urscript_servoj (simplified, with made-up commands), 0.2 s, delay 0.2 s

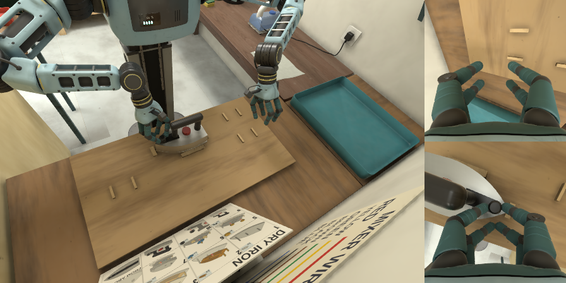R joints 68 59 -91 135 -131 73 -30, 386 -139 885, 32 13 -94, 36 -93 -1, 19, tips 19 -18 131, 19 17 131, -19 7 128, -19 -8 128. L joints 89 63 -100 119 -119 67 -116, 503 230 934, 43 0 -91, -91 0 -43, 40, tips 19 28 131, 19 -28 131, -19 -28 131, -19 28 131. Torso joints 710. Base. Camera 803 -248 1507, -42 36 -83, 49 86 13
right: servoj([1.1812, 1.0327, -1.5963, 2.3638, -2.2782, 1.2697, -0.5177])
right: rq_move(211)
right: set_thumb([0.019, -0.018, 0.131])
right: set_index([0.019, 0.017, 0.131])
right: set_middle([-0.019, 0.007, 0.128])
right: set_ring([-0.019, -0.008, 0.128])
left: servoj([1.5465, 1.0920, -1.7521, 2.0792, -2.0779, 1.1756, -2.0279])
left: rq_move(164)
left: set_thumb([0.019, 0.028, 0.131])
left: set_index([0.019, -0.028, 0.131])
left: set_middle([-0.019, -0.028, 0.131])
left: set_ring([-0.019, 0.028, 0.131])
set_torso([0.710])
set_base([0.000, 0.000, 0.0000])

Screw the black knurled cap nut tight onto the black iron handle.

right: servoj([1.2555, 1.1333, -1.6070, 2.2061, -1.8585, 1.0420, -1.6035])
right: rq_move(201)
right: set_thumb([0.018, -0.020, 0.130])
right: set_index([0.019, 0.020, 0.131])
right: set_middle([-0.019, 0.014, 0.129])
right: set_ring([-0.019, -0.015, 0.129])
left: servoj([1.5462, 1.0922, -1.7522, 2.0783, -2.0776, 1.1747, -2.0288])
left: rq_move(163)
set_base([0.000, 0.000, 0.0002])
